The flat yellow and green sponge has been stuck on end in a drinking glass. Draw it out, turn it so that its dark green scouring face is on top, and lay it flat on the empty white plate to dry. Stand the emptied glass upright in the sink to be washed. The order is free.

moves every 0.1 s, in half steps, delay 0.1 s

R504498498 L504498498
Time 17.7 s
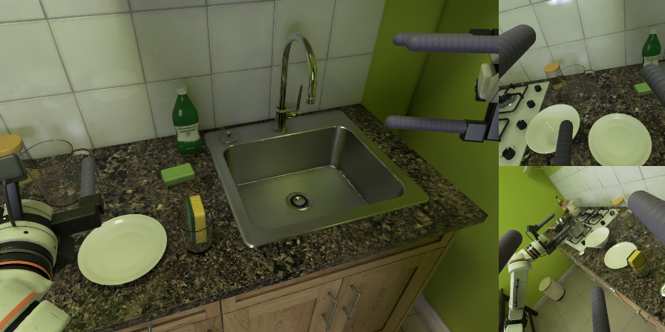C540 R546544351403507525523478595116e702566334 L428577339465507593593499535116e447634204

L505502503496498495500
L508510510491496489500
L512520515488494482500
L516526520482492476500
L518530524480492472500
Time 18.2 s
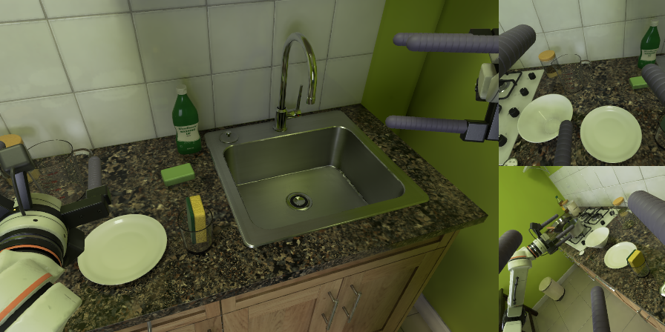C540 R546544351403507525523478595116e702566334 L430581343463521590591490540116e444626207

L518530524480492472500
L518532524478492471500
L518530524478492471500
L518530524478490471500
L521530523478490471500
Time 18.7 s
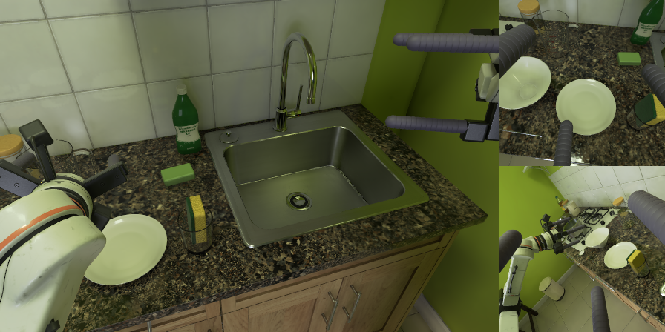C540 R546544351403507525523478595116e702566334 L434591350465548580582475551116e440609216

L521530523478492471500
L519530522478492471500
L520528520478492471500
L520526520480492472500
L520526520480492472500
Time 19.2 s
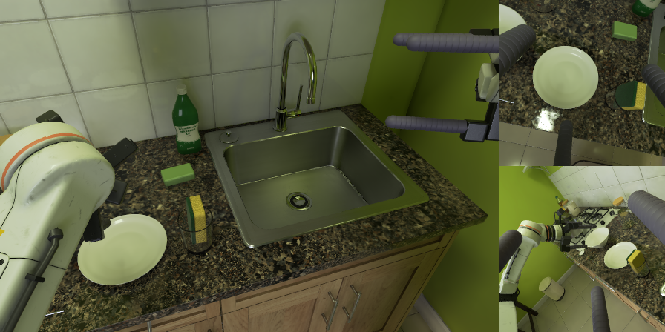C540 R546544351403507525523478595116e702566334 L439599357476572565569465563116e439594227

L521528519478492471500
L521524516478492471500
L519522515480492472500
L520522513480490472500
L518522512480490472500
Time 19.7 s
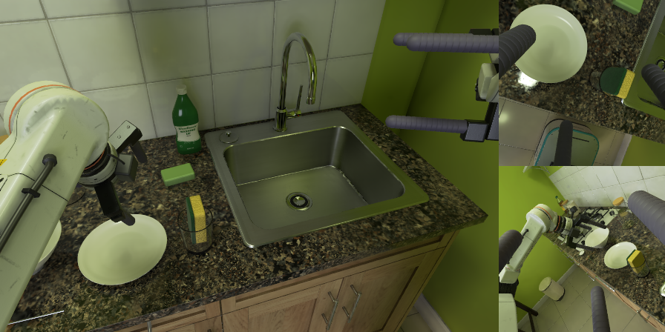C540 R546544351403507525523478595116e702566334 L444607362494588547553463576116e441583239

L518520512481492471500
L519518510479492470500
L523524515478492471500
L528534523480492472500
L532544531480492472500
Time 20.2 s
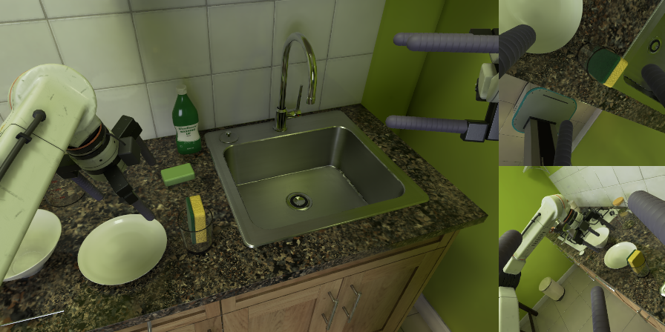C540 R546544351403507525523478595116e702566334 L449615367517594529536466587116e445576252

L537552534480492472500
L537552531482492473500
L531544525483492475500
L523532515487494480500e507518550
L521524509489494483500
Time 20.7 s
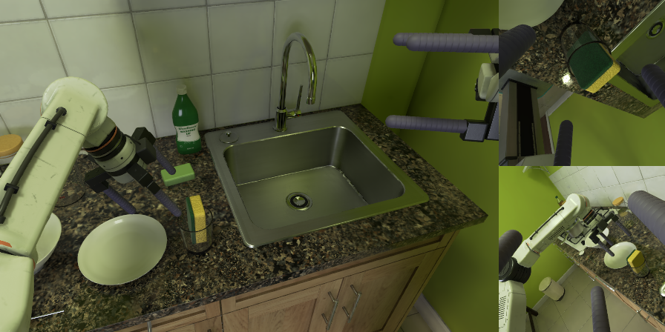C540 R546544351403507525523478595116e702566334 L457628375538591515522476594116e448577268

L514514504492496490500
hold
hold
L502498497
L501498498500500500486
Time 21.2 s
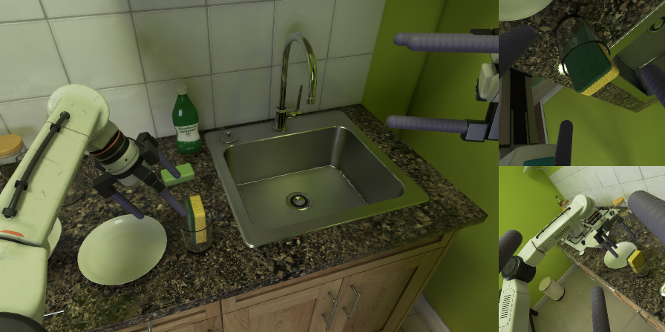C540 R546544351403507525523478595116e702566334 L459630376542590512519478596116e449578271

L508508498501498498500
L523524498502494497484
L528536497501494498500
L526540500
L526540505
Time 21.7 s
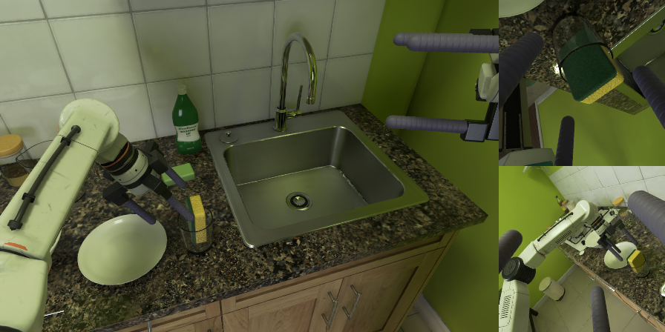C540 R546544351403507525523478595116e702566334 L464638376543589514516477596100e447580269

L521536504
L518528502
L513522502501500498461
L510514499
L506506499
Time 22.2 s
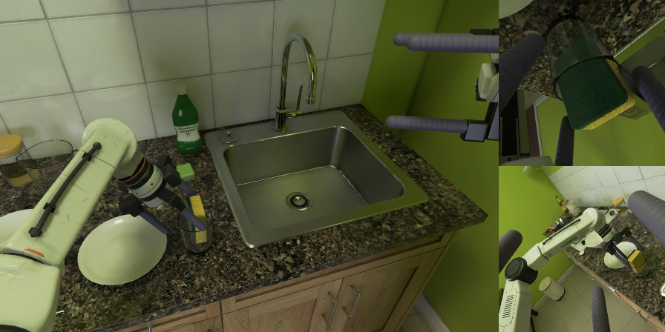C540 R546544351403507525523478595116e702566334 L468645377544589514516477596088e447582270

hold
hold
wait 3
L504496498
L504494498
L502496497
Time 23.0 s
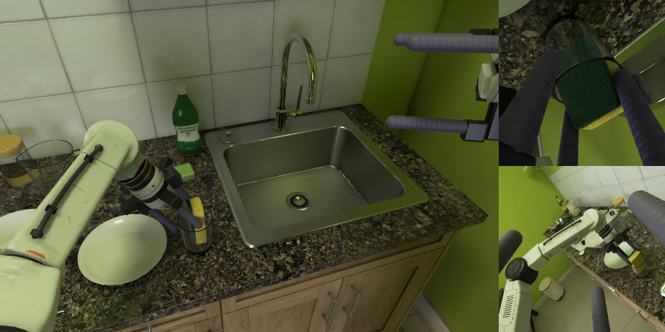C540 R546544351403507525523478595116e702566334 L468646378544589514516477596062e447583270

hold
hold
L501476498
L501452498
L504436498
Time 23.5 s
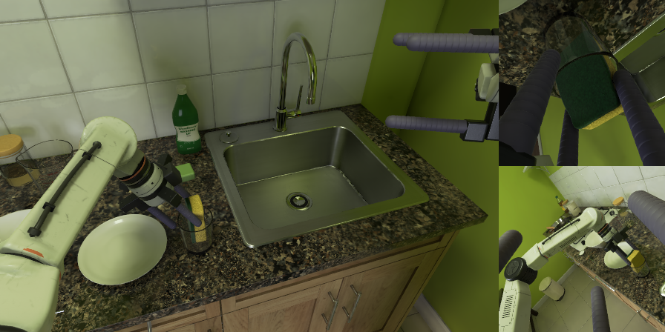C540 R546544351403507525523478595116e702566334 L468641377544589514516477596062e447581270

L504432498e510482507
L504436498e511482509
L501446498e511484509
L501468498
hold
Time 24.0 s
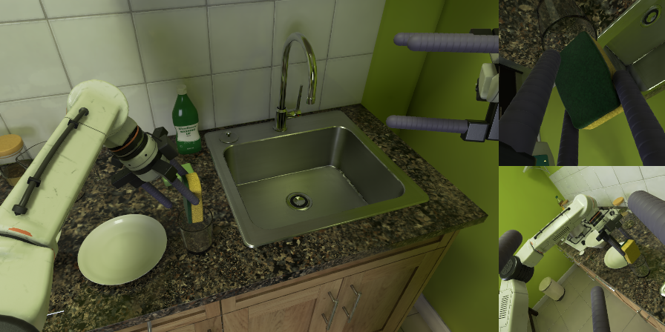C540 R546544351403507525523478595116e702566334 L468627377544589514516477596062e449576270

hold
hold
hold
L495498497502504508500
L487496494506510516500
L481494492508516520500
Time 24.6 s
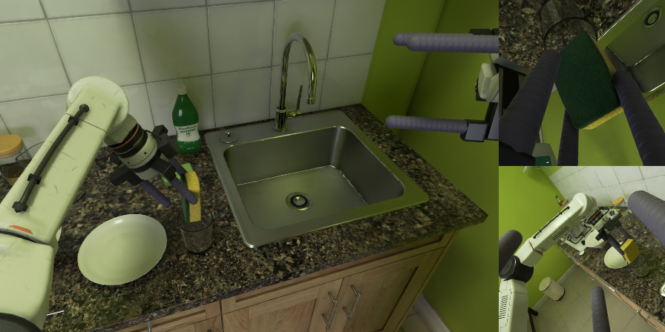C540 R546544351403507525523478595116e702566334 L467626377539591514521476595062e449575269

L476494493510518525500
L474496492510518528500
L472496491512520529500
L471494493512520529500
L471492493510520528500
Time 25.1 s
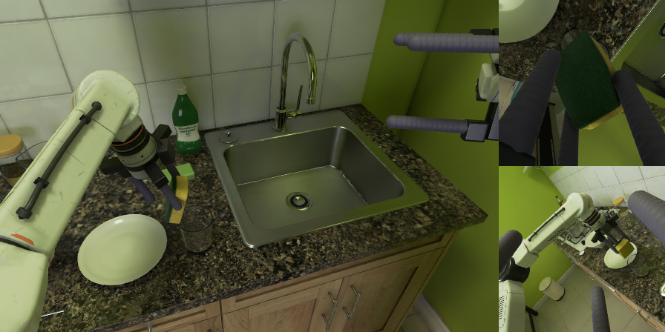C540 R546544351403507525523478595116e702566334 L460626375520596518542475587062e449574266

L473492494510520528500
R500502500 L473494494512518529500
R486520503506498494500 L473494494512520529500
R471542505515496488500 L473492494510520528500
R457562510521496483500 L473494494510520528500
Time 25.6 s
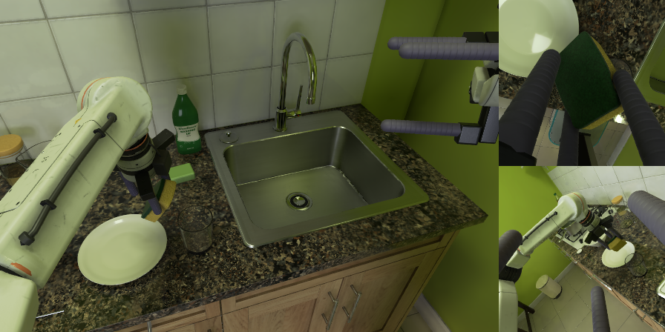C540 R542549352403510524520472594116e700565335 L451624374495596528566482573062e446574259

R450574515523496479500 L474494495511520527500e487520477
R445580514524496478500 L474494495513518528500
R442582515525496476500 L476496493512518529500
R442582515525494476500 L479496496510520528500
R445582514525494476500 L481496497510520528500
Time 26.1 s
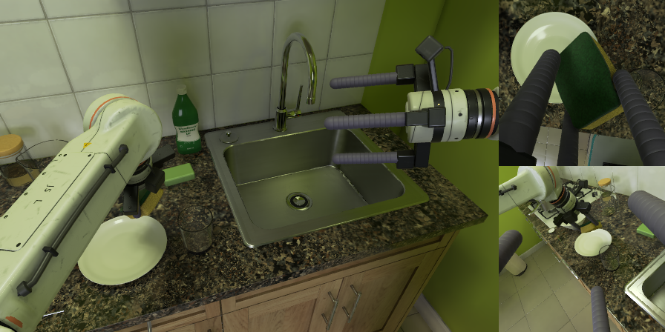C540 R528569356406524523508449586116e688560341 L444623373478589539580494560062e443579252

R446582517527496477500 L481498497512520529500
R446582517527496477500 L481500497513520528500
R447582515524494478500 L482502498511520527500
R446582517524494478500 L482502498510520528500
R450578517527496477500 L481510497512520529500
